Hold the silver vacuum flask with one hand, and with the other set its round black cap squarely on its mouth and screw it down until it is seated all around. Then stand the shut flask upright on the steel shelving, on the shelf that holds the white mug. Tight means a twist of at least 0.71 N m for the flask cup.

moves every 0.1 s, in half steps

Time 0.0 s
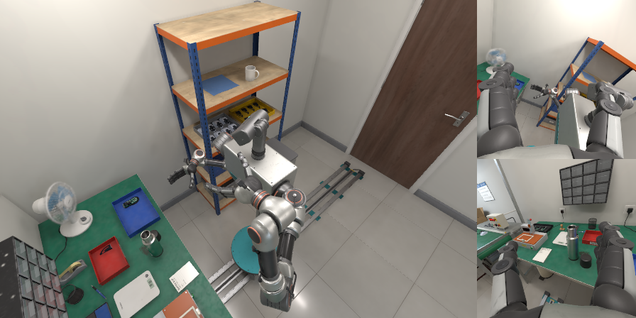C546 R408774463463507408408509538126t500425645i523574647m500574647r477574647e506802523 L489646376433507573566462564126t500576645i523426647m500426647r477426647e532719303

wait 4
B501500499
B504500492
B510500479
B516500464
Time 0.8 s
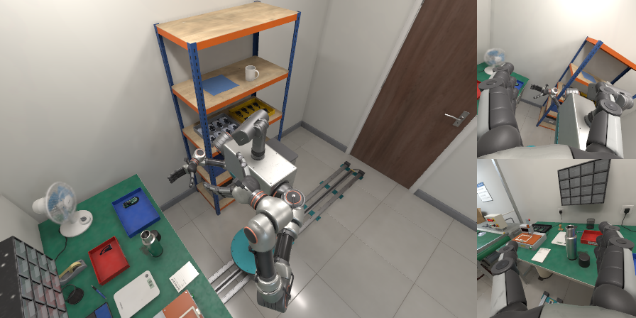C546 R408774466460507409409509541126t500425645i523574647m500574647r477574647e507802523 L487646377435507575568462563126t500576645i523426647m500426647r477426647e526719302

B523501452
B528502442
B532503434
B534505429
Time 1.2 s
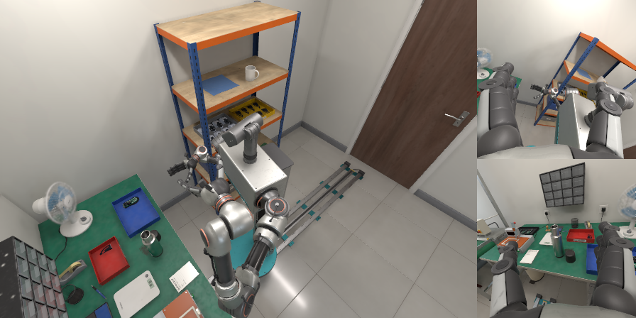C546 R402774479445507417417509555126t500425645i523574647m500574647r477574647e510802518 L464646378448507585578462550126t500576645i523426647m500426647r477426647e492719297

B534507427
B533509428
B531510432
B527510439
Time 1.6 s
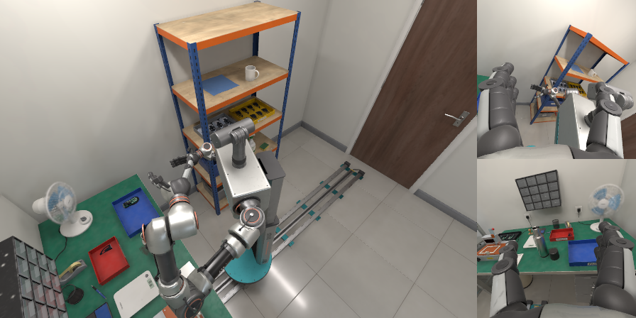C546 R400774494428507431431509572126t500425645i523574647m500574647r477574647e515802509 L439646382468507595587462532126t500576645i523426647m500426647r477426647e449719298

B522510448
B517508460
B511506473
B505503487
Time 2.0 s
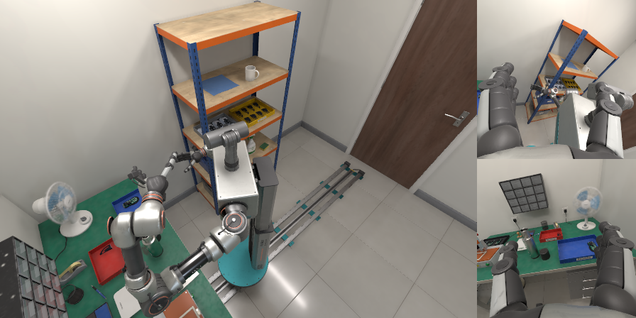C546 R402774502420507440441509580126t500425645i523574647m500574647r477574647e518802502 L426646386481507598590461520126t500576645i523426647m500426647r477426647e425719301

hold
hold
hold
hold
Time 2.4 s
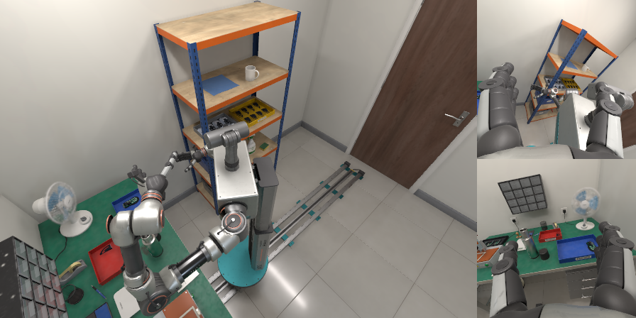C546 R403774503420507441441509581126t500425645i523574647m500574647r477574647e518802502 L427646386481507598590462520126t500576645i523426647m500426647r477426647e424719301

hold
R497500497502500500500t500504500i500496500m500496500r500496500 L496506499501502496500t500496500i500504500m500504500r500504500
R495500495502498499500t500509500i500491500m500491500r500491500 L498510500502504492500t500490500i500510500m500510500r500510500
R496500493504498499500t500511500i500489500m500489500r500489500 L498512500502504490500t500488500i500512500m500512500r500512500
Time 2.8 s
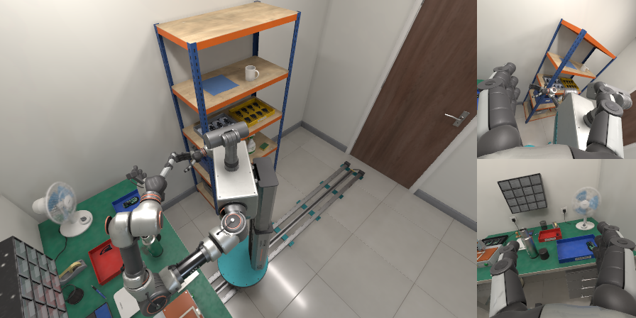C546 R402774502420508441441508581126t500427645i523571647m500571647r477571647e517802503 L426647386482507598590460519126t500573645i523429647m500429647r477429647e424721302

R494502492504498499500i500497500m500497500r500497500 L496514501503504488500t500490500i500510500m500510500r500510500
R490502490506498499500t500502501 L492522500506506481500t500499501i500500501m500500501r500500501
R487500487509496498500t500497500i500499500m500499500r500499500 L488534499508510473500t500488502i500505501m500505501r500505501
R484498482511496498500t500501499i500496499m500496499r500496499 L484546498511516461500t500501499i500502499m500502499r500502499
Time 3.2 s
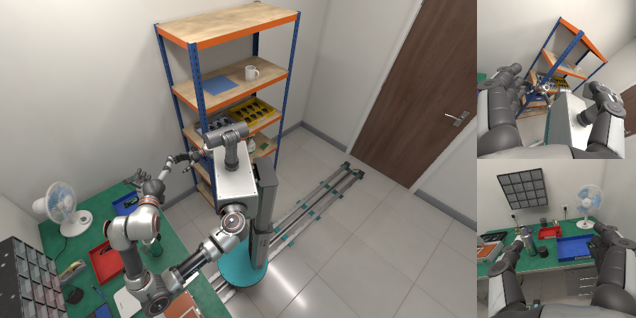C546 R400774500421511440440505580113t500435646i523566647m500566647r477566647e515802506 L425651386487505599585448514109t500565646i523438647m500438647r477438647e424728302

R482496479511496498500t500503499 L482554500513520452500t500499499i500502499m500502499r500502499
R481494477513496497500t500504500i500497500m500497500r500497500 L480558499515522446500t500501499
R479494475515494495500t500501500i500499500m500499500r500499500 L480560499515522444500t500486501i500506501m500506501r500506501
R478492472517492496500t500504501i500497501m500497501r500497501 L481560502515522444500t500500499i500501500m500501500r500501500
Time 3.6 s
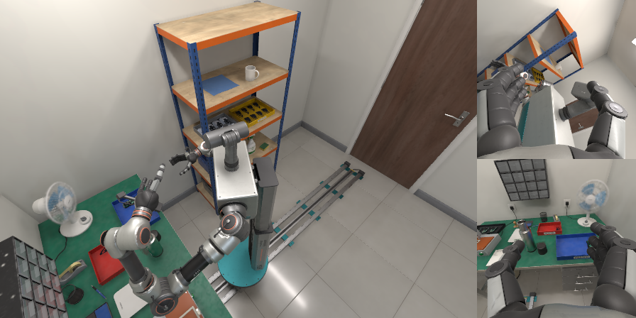C546 R396773495424520438437498577106t500437645i523561647m500561647r477561647e510803513 L421664386504495600556417493100t500559646i523441647m500441647r477441647e426747306

R474490469519492498500t500501500i500499500m500499500r500499500 L481558502515520444500t500496500i500503500m500503500r500503500
R472490469519492496500t500503500i500498500m500498500r500498500 L481556502513520443500t500505498i500497499m500497499r500497499
R473488467519492496500t500500499i500501500m500501500r500501500 L482556500513522443500t500503499
R473488467519492496500i500501500m500501500r500501500 L482556500515522444500
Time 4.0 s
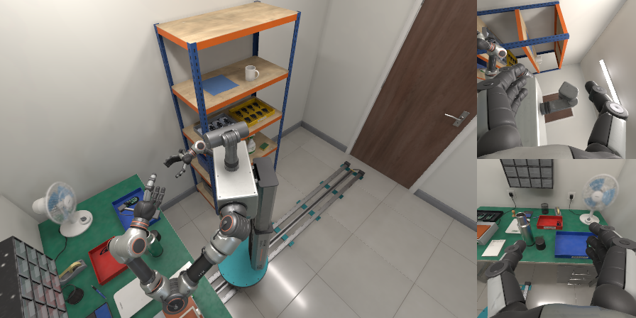C546 R390771488428531437432489572102t500439646i523559647m500559647r477559647e498804523 L417676386515480597514403478099t500559645i523442647m500442647r477442647e433765310

R473488467519492496500 L484556500515522444500t500502500i500499500m500499500r500499500
R473488465519492496500 L484556500515522444500
R471488465519492496500e413494531 L484556500515522444500
R471490467519492496500e410490524 L483556502515522444500
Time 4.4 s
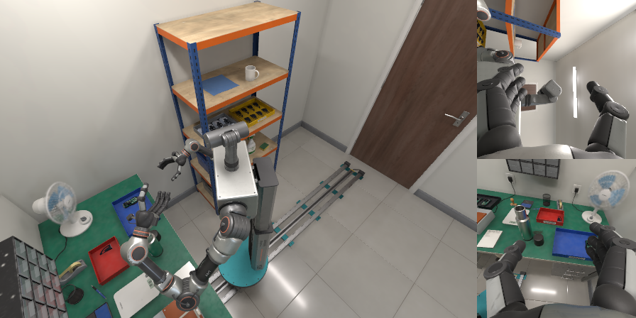C546 R384769480433542438427481566104t500438645i523560647m500560647r477560647e480803532 L413688386518462591468411469102t500561645i523441646m500441646r477441646e444781315

R471492467519492496500 L483556502515522444500
R471496465519492496500 L485556501515522446500
R473496465520492494500 L485558501515522446500
R473498465520492494500 L485558501517522444500
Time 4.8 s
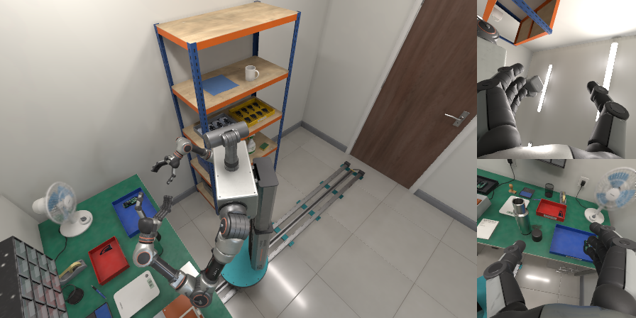C546 R377768472438553442423474558104t500438645i523560647m500560647r477560647e460799536 L410701386513445582429437469102t500561645i523441646m500441646r477441646e458793320

R471502467521492497500 L485560501517524444500
R473506467521492497500 L485560501516524446500
R473510467519492496500e432484484 L487562503518524447500
R473512467517492496500e439488478 L487564501518522447500
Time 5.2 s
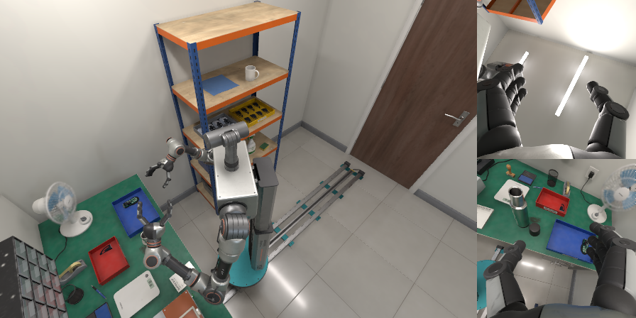C546 R371770465443564448419468549104t500438645i523560647m500560647r477560647e444794536 L406714386501431573405476478102t500561645i523441646m500441646r477441646e472801325

R476514470517492496500 L487560501518522451500
R486508480 L492536500511514470500
L498512501503504488500
hold
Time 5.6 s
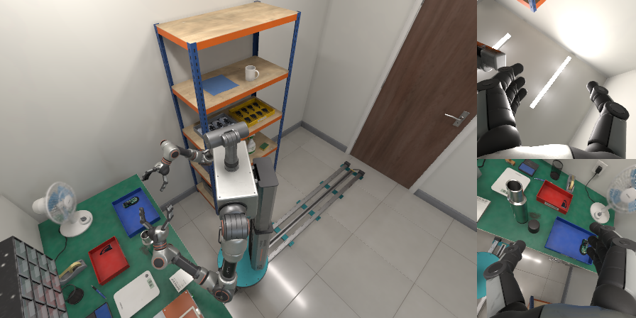C546 R368772461447569451417466544104t500438645i523560647m500560647r477560647e436792533 L404722386491426567401501488102t500561645i523441646m500441646r477441646e481804327

hold
L500500500
hold
R494506492504498499500 L496516499505506489500
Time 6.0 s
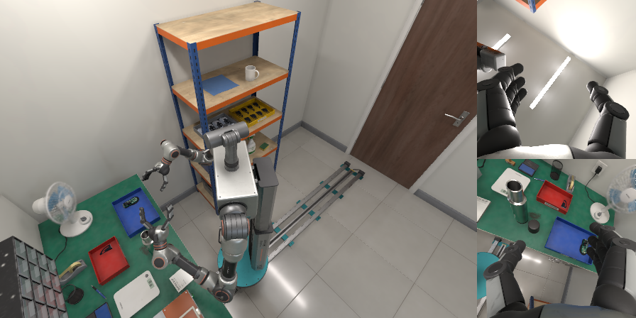C546 R367772461447569451416466543104t500438645i523560647m500560647r477560647e437792533 L404722386490426567401502488102t500561645i523441646m500441646r477441646e481804327

R484516480511496498500 L492544500514516466500
R478522472515494497500 L487564501519520451500
R476524472517494498500 L487572501522522448500
R478528472517494498500 L487574501525524446500
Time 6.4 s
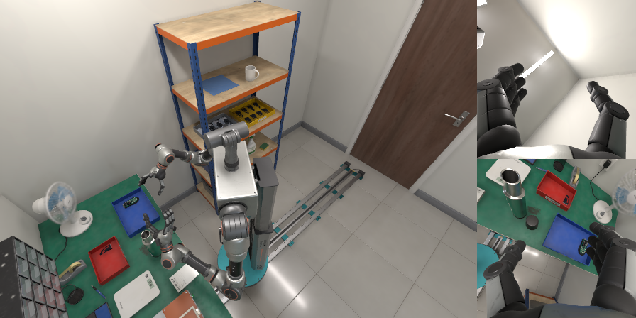C546 R363776456449574456414464537104t500438645i523560647m500560647r477560647e430790530 L401734386476424560406533504102t500561645i523441646m500441646r477441646e492806330

R480530473515494497500e475496474 L487574501525524446500
R479530475513494497500e478498472 L487576501524522448500
R481530475513494497500e479496477 L487580501526522449500
R481532475513494497500e480494479 L487582501526522449500
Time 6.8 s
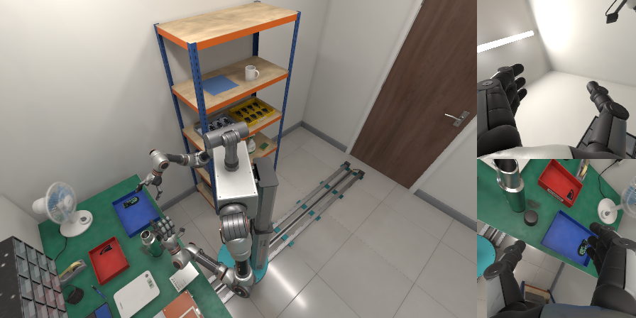C546 R358784450454581463412462528104t500438645i523560647m500560647r477560647e425789524 L398753386453428551433567532102t500561645i523441646m500441646r477441646e504807332

R481532477513496497500e480490487 L485584501526520449500
R482534479513496499500e476482499 L485588501529520447500
R482534479513494499500e476482499 L487588501531520448500
R482536479513496497500 L487590501530518449500
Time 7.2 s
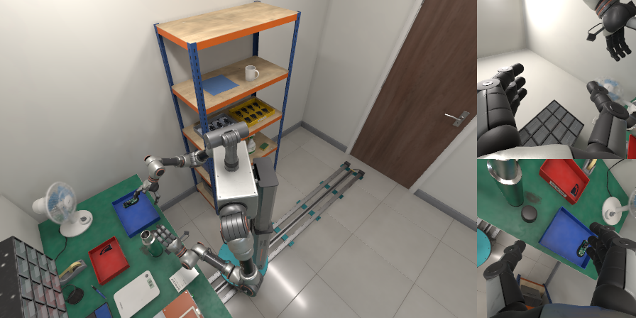C546 R354792445457585469410461520104t500438645i523560647m500560647r477560647e420786523 L394773386434440545468576556102t500561645i523441646m500441646r477441646e513806334

R485536478511496496500 L485592501530518449500
R485534478511496498500 L486594499532516450500
R484534480511496498500 L486596499532516450500
R486534480511494498500 L487598501533516448500
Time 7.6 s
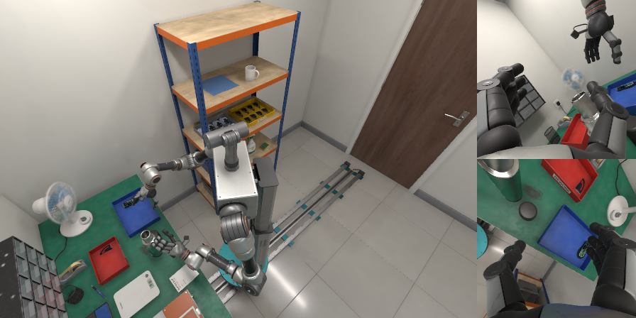C546 R351799441459588475409462515104t500438645i523560647m500560647r477560647e416785518 L391792386421455542500568574102t500561645i523441646m500441646r477441646e516805334

R486532482509496498500e483486492 L485600501533514448500
R487530485508496500500e480482497 L485602501534512448500
R489528487508496500500 L485604501534512448500
R490524490506498499500 L486600499534510450500
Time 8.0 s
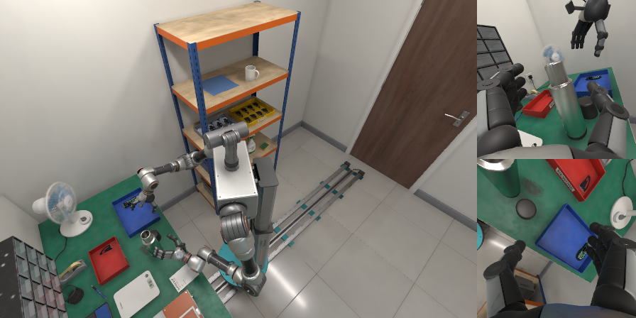C546 R348806438461590480408462509104t500438645i523560647m500560647r477560647e413783516 L388815386412477542530540587102t500561645i523441646m500441646r477441646e516805334

R492518490504498499500 L486594499531508454500
R494514490504498499500 L488582499525506461500
R495512495 L490562498519504470500
R497510497502500499500 L494542499513504478500
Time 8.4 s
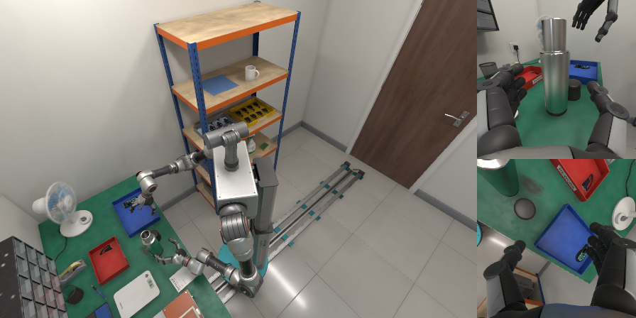C546 R347809436462591482408462507104t500438645i523560647m500560647r477560647e412783513 L385833386410494543542510590102t500561645i523441646m500441646r477441646e512806333

R497508497502498499500 L496526501509502486500
R497506495 L498520500506500491500
R499506496502500500500 L498516500504500493500
R499506498502500500500 L498512500504502493500
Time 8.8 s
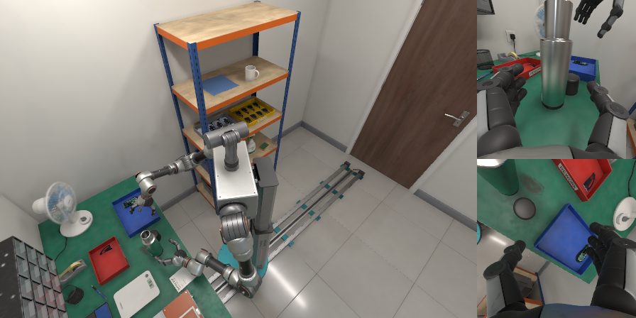C546 R346811435462591484407463506104t500438645i523560647m500560647r477560647e411782512 L384838386410499544544501590102t500561645i523441646m500441646r477441646e511806332

L498506500
hold
hold
hold
L488504506t500499500i500501500m500501500r500501500
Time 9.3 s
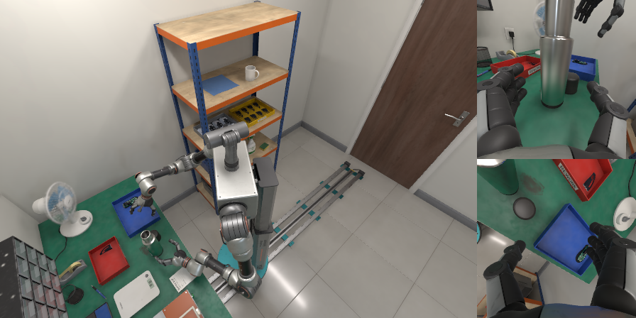C546 R346811435462591484407463506104t500438645i523560647m500560647r477560647e411782512 L384839386410500544544500590102t500561645i523441646m500441646r477441646e510806332

L475508511
L460512515t500499500
L446514520
L436510526
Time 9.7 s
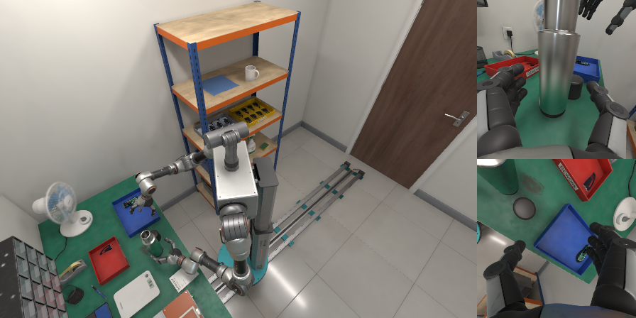C546 R346811435462591484407463506104t500438645i523560647m500560647r477560647e411782512 L374841390410500544544500590101t500560645i523441646m500441646r477442646e501808335

L434506530t500498500i500503500m500503500r500503500
L435502532t500492500i500509500m500509500r500509500
L438500531t500489500i500513500m500513500r500512500
L445500526t500490500i500513500m500513500r500513500
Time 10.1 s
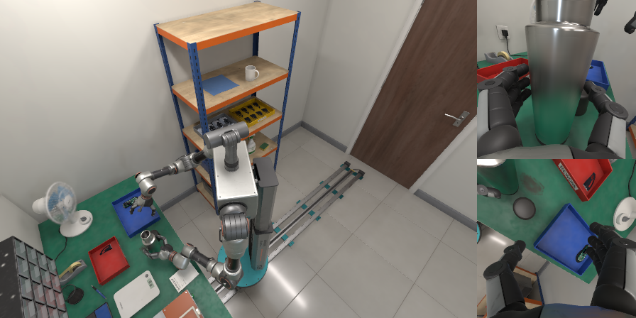C546 R346811435462591484407463506104t500438645i523560647m500560647r477560647e411782512 L360842397410500544544500590084t500553645i523451646m500451646r477451646e488810342

L454500522t500493500i500512500m500512500r500512500
L465500519t500494500i500512500m500512500r500512500
L475500513t500494500i500512500m500512500r500512500
L486498507t500492500i500505500m500505500r500506500
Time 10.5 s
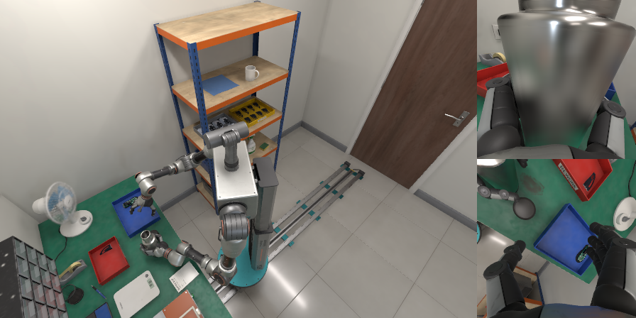C546 R346811435462591484407463506104t500438645i523560647m500560647r477560647e411782512 L353842401410500544544500590063t500546645i523465646m500465646r477465646e480809346

Lt500491500i500505500m500505500r500505500
Lt500490500i500504500m500504500r500504500
Lt500495500i500505500m500505500r500505500
Lt500495500i500505500m500505500r500505500
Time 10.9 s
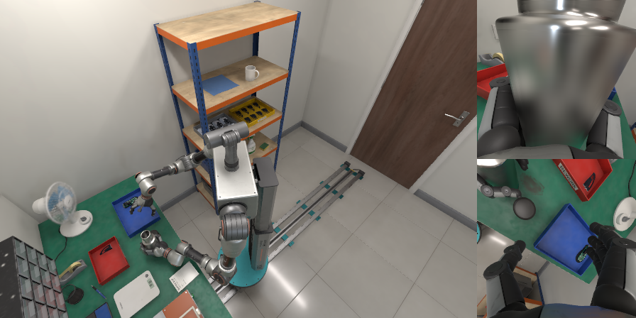C546 R346811435462591484407463506104t500438645i523560647m500560647r477560647e411782512 L353842401410500544544500590050t500538645i523470647m500470647r477469647e479810347

Lt500495500i500505500m500505500r500505500
Lt500495500i500505500m500505500r500505500
Lt500495500i500505500m500505500r500499500
Lt500494500i500505500m500505500r500498500
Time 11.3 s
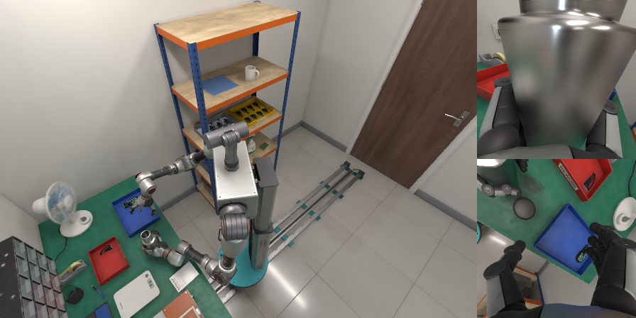C546 R346811435462591484407463506104t500438645i523560647m500560647r477560647e411782512 L353842401410500544544500590040t500533645i523475647m500475647r477473647e479809347

Lt500499500i500505500m500499500
Lt500495499i500502500m500502500r500503500
Lt500483495i500506498m500508498r500510498
Lt500473490i500511496m500515495r500516496
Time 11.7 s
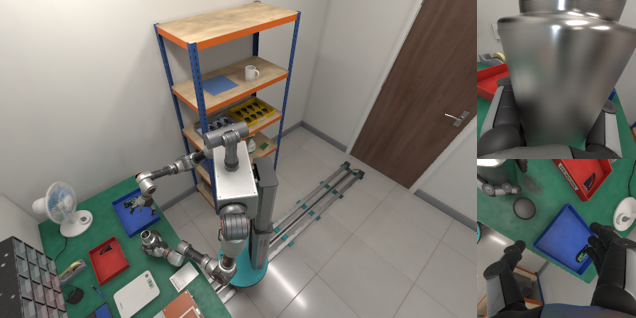C546 R346811435462591484407463506104t500438645i523560647m500560647r477560647e411782512 L353842401410500545545500590030t500527644i523479646m500479646r477477646e479809347

Lt500472489i500514495m500515495r500515496
Lt500476490r500509497
Li500508498m500508498r500505499
Li500506499m500506499
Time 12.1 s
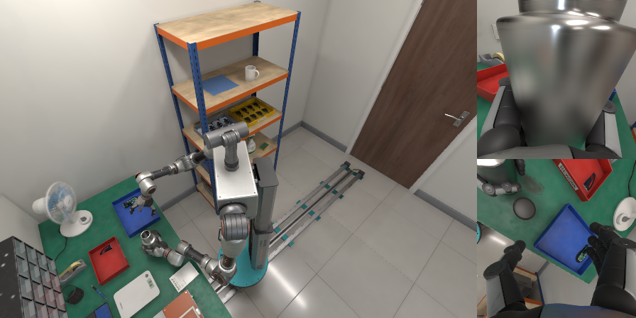C546 R346811435462591484407463506104t500438645i523560647m500560647r477560647e411782512 L353842401410500544544500590022t500524643i523485643m500484643r477483643e479809347

hold
R500502498t500502500i500498500m500498500r500498500 L500498500
R502512492501500496500t500504501i500499500m500499500r500499500e493494494 L500484500
R505528487504500491500t500502500i500499500m500499500r500499500e486486491 L506468501500502500500
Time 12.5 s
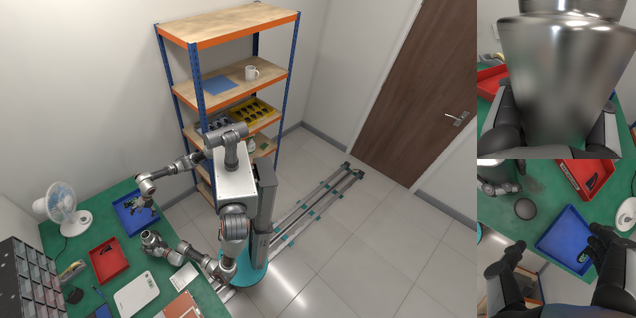C546 R346813434464592484407465506101t500440645i523559647m500559647r477559647e411782512 L353840401411500545545500589023t500524643i523484643m500484643r477482644e480810347

R509546478508500483500t500503500i500499500m500499500r500499500 L526456502500510500500
R513564470509500479500t500506500i500497500m500497500r500497500 L551458503500520500500
R515576462510500476500t500500501i500499500m500499500r500499500e486498445 L571468504500526500500
R515580460512500474500t500498500e481490440 L579480506500530500500
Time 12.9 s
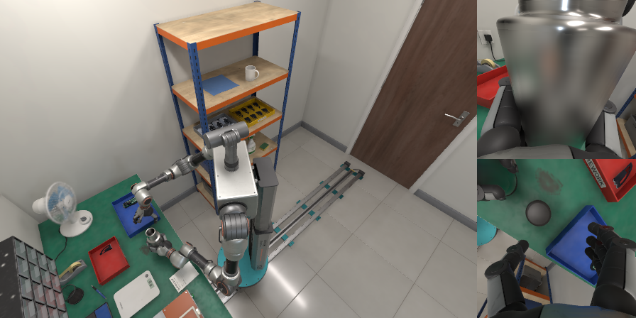C546 R349828427480598491402481504097t500443645i523557647m500557647r477557647e407781503 L365833402418500557557500582023t500524643i523484643m500484643r477482644e485807335

R513582462512500474500i500501500m500501500r500501500 L583488507500534500500
R512582464512500474500 L583488507500534500500
R513582468509500479500 L581488506498534500500
R509576478505500487500t500503500i500498500m500498500r500498500e495490443 L575488505498532500500
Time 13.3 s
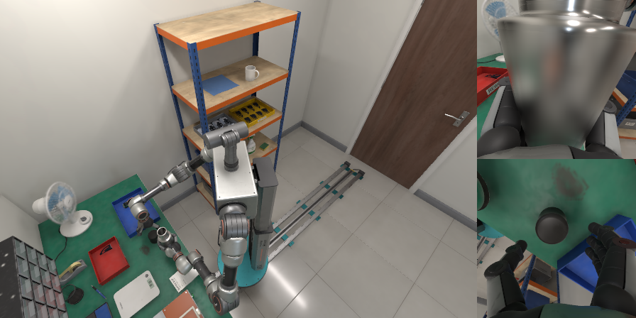C546 R352847420498600499400498503099t500441645i523558647m500558647r477558647e405779487 L383831404434500575575500566023t500524643i523484643m500484643r477482644e483797313

R506568491504500493500t500506500i500496500m500496500r500496500 L559492503500526498500
R502558499t500508500i500493500m500493500r500493500 L540494503500518498500
R500548502t500508500i500496500m500496500r500496500 L520494503498510500500
R500534502t500501500i500499500m500499500r500499500
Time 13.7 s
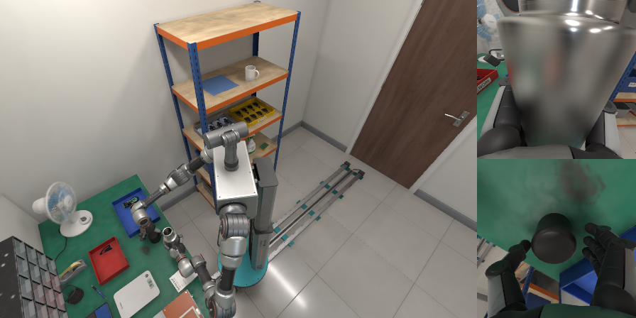C546 R352859419501600501400501503086t500448645i523552647m500552647r477552647e405778479 L391831404442499582582500558023t500524643i523484643m500484643r477482644e479791305

R500518500t500497500i500498500m500498500r500498500
Rt500500499i500495500m500495500r500495500
Rt500503500
Rt500504500i500495500m500495500r500495500
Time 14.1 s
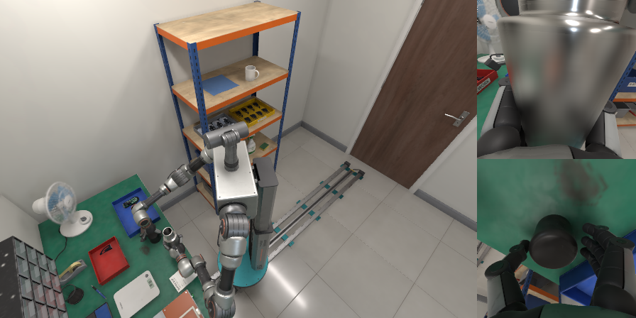C546 R352860419500600500400500503083t500448645i523548647m500548647r477548647e406778478 L391831404443499582582500557023t500524643i523484643m500484643r477482644e479790305

Rt500504500i500495500m500495500r500495500 L500496500497500497500
Ri500495500m500495500r500495500
Rt500503500i500495500m500495500r500495500
Rt500504500i500495500m500495500r500495500
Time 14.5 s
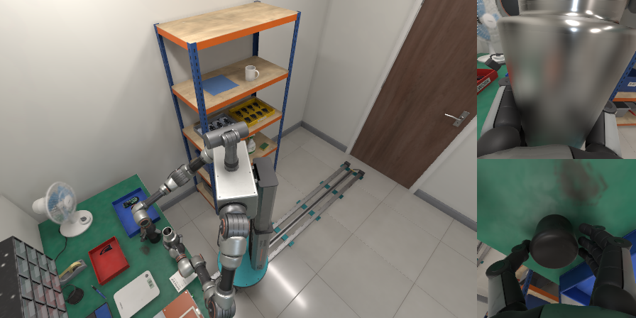C546 R352860419500600500400500503074t500451645i523543647m500543647r477543647e406778479 L391830404443500582582500557023t500524643i523484643m500484643r477482644e479790304

Rt500504500i500495500m500495500r500495500
Rt500504500i500495500m500495500r500495500
Rt500499500i500495500m500500499r500495500
Ri500495500m500501500r500495500
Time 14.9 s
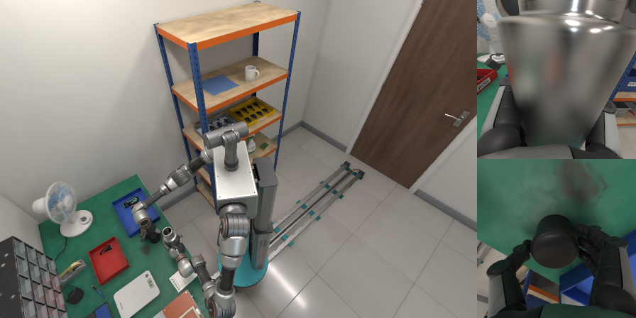C546 R352860419500600500400500503071t500452645i523537647m500541646r477537647e406778479 L391830404443500582582500557023t500524643i523484643m500484643r477482644e479790304

Ri500495500r500495500
Ri500495500r500495500
Ri500500499r500495500
Ri500501500r500495500
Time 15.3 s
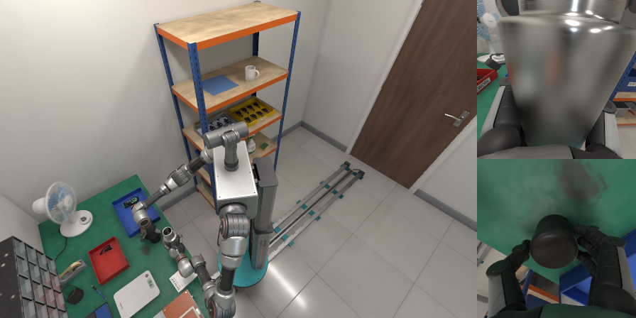C546 R352860419500600500400500503073t500451645i523535646m500542647r477532647e406778479 L391830404443500582582500557023t500524643i523484643m500484643r477482644e479790304

Rr500495500
Rt500504500i500498500m500499500r500499500
Rt500508500i500496500m500497500r500498499
Rt500511500i500495500m500495500r500497499
Rr500495499
Rt500510500i500494499m500496500r500493499
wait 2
R502482500
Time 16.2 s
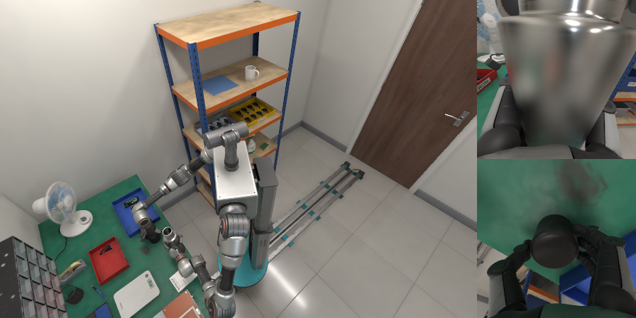C546 R352860419500600500400500503069t500453645i523534647m500540647r477531647e406778479 L391830404443500582582500557023t500524643i523484643m500484643r477482644e479790304

R502462500500498500500
R504438501500494500500
R507420497500488500500
R512404494500478500500
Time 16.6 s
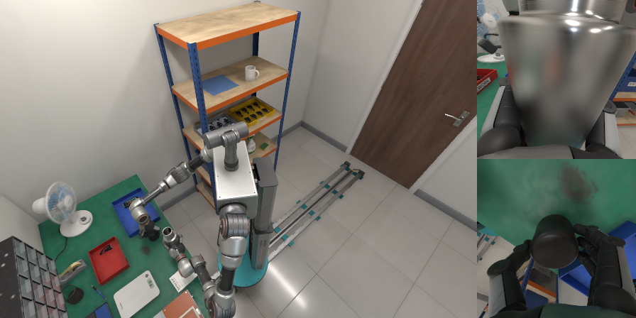C546 R353848419500600500400500498069t500453645i523534647m500540647r477531647e403777484 L391830404443500582582500557023t500524643i523484643m500484643r477482644e479790304

R518396492500468498500e482480523
R521394488500460498500e482476516
R524392487500456498500e470458514 L502498500
R523390489500454498500e462440514
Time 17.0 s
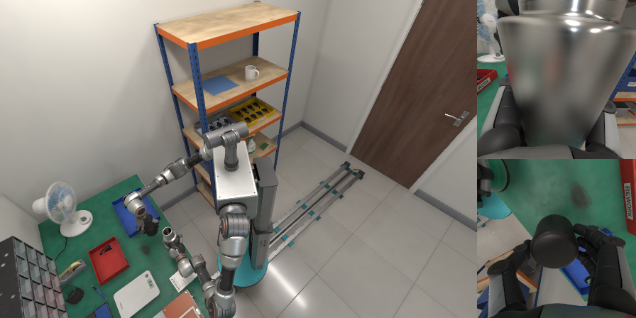C546 R357825416499600500405499470069t500453645i523534647m500540647r477531647e399770489 L391831404443500582582500557023t500524643i523484643m500484643r477482644e479790304

R524390487500452498500e456424512
R524390487500454498500e452410512
R525390487502454499500e455400508
R527392488502454499500e462398504
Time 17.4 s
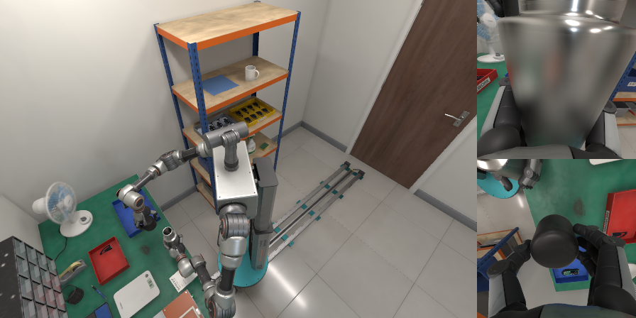C546 R362801414499600500421499439069t500453645i523534647m500540647r477531647e389752492 L391831404443500582582500557023t500524643i523484643m500484643r477482644e479790305

R533398483500454498500e470404495
R548416472500454498500e480422487
R562436461500454498500e487432476
R572464455500460498500e494456466
